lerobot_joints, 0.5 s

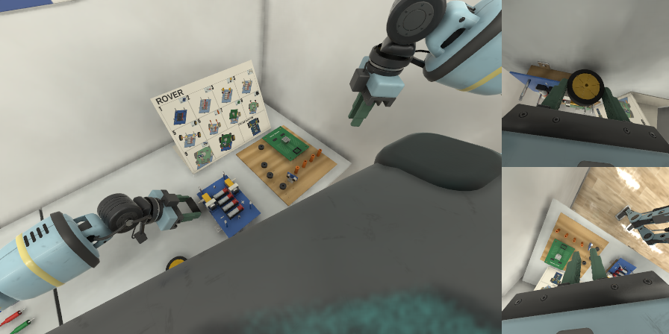R joints 69 85 -34 121 95 -105 -22, 354 -438 1067, 0 0 -100, -84 55 0, 19. L joints 77 34 -89 98 -109 39 163, 458 21 804, 14 -63 -77, 98 21 0, 64. Torso joints 463. Base. Camera 142 -34 1371, 52 -27 -81, -46 -89 0
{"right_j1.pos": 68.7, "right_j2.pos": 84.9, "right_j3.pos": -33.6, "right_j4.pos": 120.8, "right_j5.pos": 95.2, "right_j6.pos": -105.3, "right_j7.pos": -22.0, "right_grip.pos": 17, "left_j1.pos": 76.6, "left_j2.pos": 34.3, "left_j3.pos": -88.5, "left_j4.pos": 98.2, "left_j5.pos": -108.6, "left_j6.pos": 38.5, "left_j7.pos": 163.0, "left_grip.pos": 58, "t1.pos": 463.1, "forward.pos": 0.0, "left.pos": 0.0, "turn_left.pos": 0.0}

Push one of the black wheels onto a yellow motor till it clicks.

{"right_j1.pos": 68.7, "right_j2.pos": 84.9, "right_j3.pos": -33.6, "right_j4.pos": 120.8, "right_j5.pos": 95.2, "right_j6.pos": -105.3, "right_j7.pos": -22.0, "right_grip.pos": 17, "left_j1.pos": 76.6, "left_j2.pos": 32.8, "left_j3.pos": -88.3, "left_j4.pos": 97.4, "left_j5.pos": -109.2, "left_j6.pos": 38.9, "left_j7.pos": 163.7, "left_grip.pos": 49, "t1.pos": 463.1, "forward.pos": 0.0, "left.pos": -0.1, "turn_left.pos": 0.0}
